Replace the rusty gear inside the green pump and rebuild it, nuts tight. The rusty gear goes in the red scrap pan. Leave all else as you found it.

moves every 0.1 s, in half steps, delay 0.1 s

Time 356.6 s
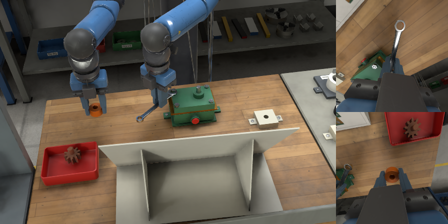C544 R440687444500600500400500491037e450639522 L486691454500600500426500568013e532633520

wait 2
L503498506
L503498510
L503500510
L503500508500502500500
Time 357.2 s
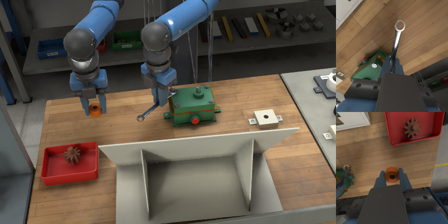C544 R440687444500600500400500491037e450639522 L487691455500600500426500567013e532633521

L497498506500510500500
L493498509500518500500
L489500511500526500500
L488500516500532500500
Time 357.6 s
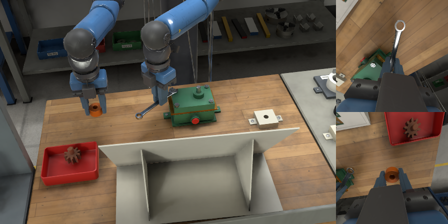C544 R440687444500600500400500491037e450639522 L486691457500600500433500575013e532634522

L488498518500536500500
L488498518500536502500
L490500519500536500500
L490500521500538500500
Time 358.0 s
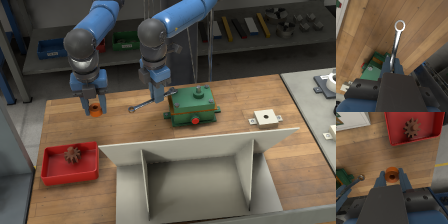C544 R440687444500600500400500491037e450639522 L484691460500600500455500589013e532635524

L492500521500538500500
L492500521502538500500
L495500523502538500500
L497498525502540502500
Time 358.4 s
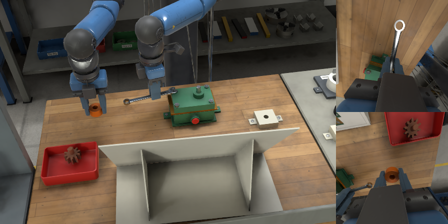C544 R440687444500600500400500491037e450639522 L482691463500600500477501597013e532636526

L497498525502540502500
L499500524500538500500
L501500526500540500500
L501500526502542500500
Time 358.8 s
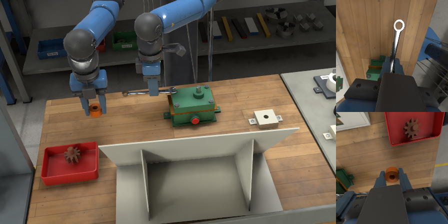C544 R440687443500600500400500491037e450639522 L482691468500600499507501600014e533639530

L503500526502540500500
L505500526502540500500
L507500527502542500500
L509500527502542500500
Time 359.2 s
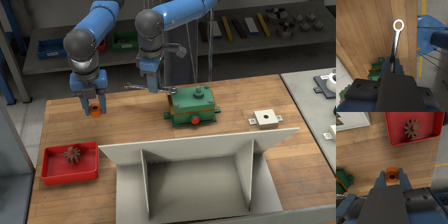C544 R440687443500600500400500491037e450639522 L482691472500600499534501594014e535641533

L511500527502542500500
L513500527504542500500
L513500525504538500500
L513500521502532500500
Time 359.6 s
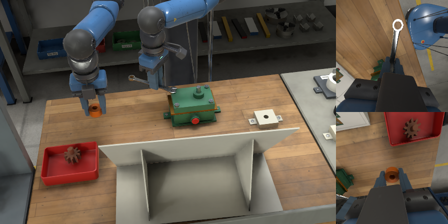C544 R440687443500600500400500491037e450639522 L484691475499600499557501582014e537642536

L512500519502526498500
L510500517504522498500
L510500515
hold
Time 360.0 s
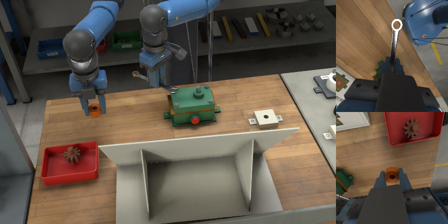C544 R440687443500600500400500491037e450639522 L485691476499600499567501574015e538643537

hold
L505500507502496498500
L498498500502484500500
L490498499502482500500
